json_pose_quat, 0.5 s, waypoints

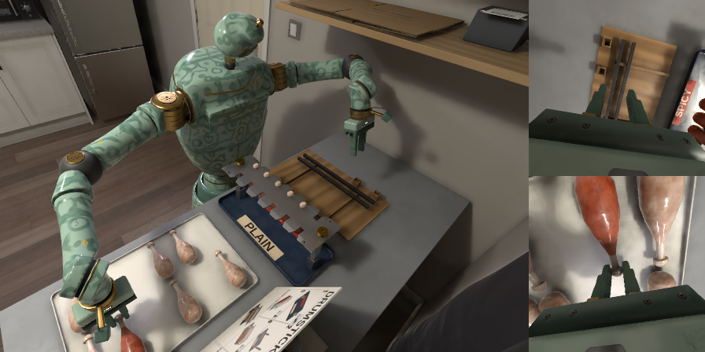R 475 -623 31, 0 -1 -100, -2 -100 1, 20. L 544 231 196, 26 -1 -97, -2 -100 0, 36. Base. Camera 865 -545 754, -52 52 -68, 66 75 6
{"right": {"position": [0.475, -0.623, 0.031], "rotation": [0.004, 1.000, -0.011, -0.002], "gripper": 0.020}, "left": {"position": [0.544, 0.231, 0.196], "rotation": [0.002, 0.991, -0.010, 0.132], "gripper": 0.036}, "base": [0.000, 0.000, 0.000]}

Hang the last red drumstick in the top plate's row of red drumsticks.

{"right": {"position": [0.503, -0.621, 0.131], "rotation": [0.000, 1.000, -0.011, -0.003], "gripper": 0.017}, "left": {"position": [0.545, 0.231, 0.196]}}
